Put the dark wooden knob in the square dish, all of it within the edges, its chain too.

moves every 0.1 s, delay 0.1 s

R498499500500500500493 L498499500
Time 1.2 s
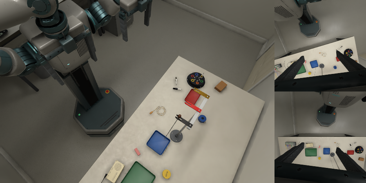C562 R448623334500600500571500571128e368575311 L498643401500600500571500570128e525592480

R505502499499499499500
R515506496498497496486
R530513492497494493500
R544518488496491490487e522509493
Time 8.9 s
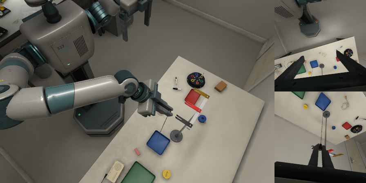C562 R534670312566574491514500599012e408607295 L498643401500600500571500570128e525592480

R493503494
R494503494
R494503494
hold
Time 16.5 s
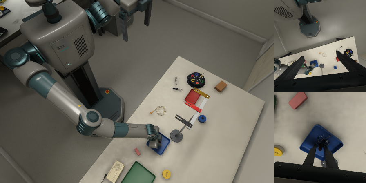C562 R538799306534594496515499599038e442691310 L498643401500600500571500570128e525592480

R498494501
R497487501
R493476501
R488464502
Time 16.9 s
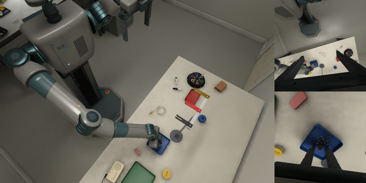C562 R538798306534594495515499599038e441689309 L498643401500600500571500570128e525592480

R483456503e492456477
R479451503
R478454503
R479461503
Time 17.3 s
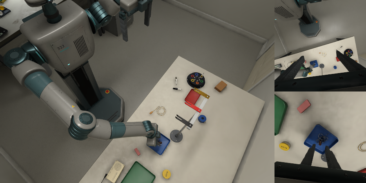C562 R533785307535594495515500599038e438675301 L498643401500600500571500570128e525592480

R484473503
R490485502
R495494501500500501500
hold
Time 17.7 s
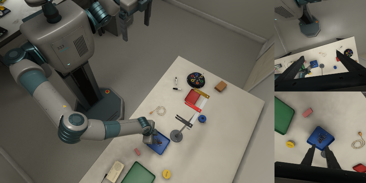C562 R528774307534594495515500599038e434664296 L498643401500600500571500570128e525592480

hold
hold
hold
hold
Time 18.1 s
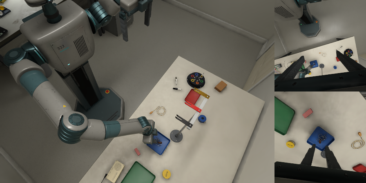C562 R528774307534594495515500599038e435664296 L498643401500600500571500570128e525592480

hold
hold
hold
hold
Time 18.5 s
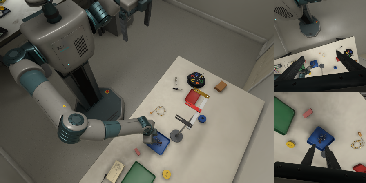C562 R528774307534594495515500599038e435664296 L498643401500600500571500570128e525592480

hold
hold
hold
hold
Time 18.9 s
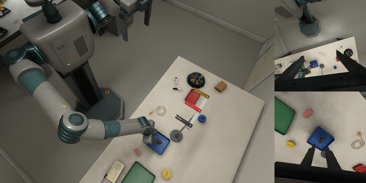C562 R528774307534594495515500599038e435664296 L498643401500600500571500570128e525592480

done
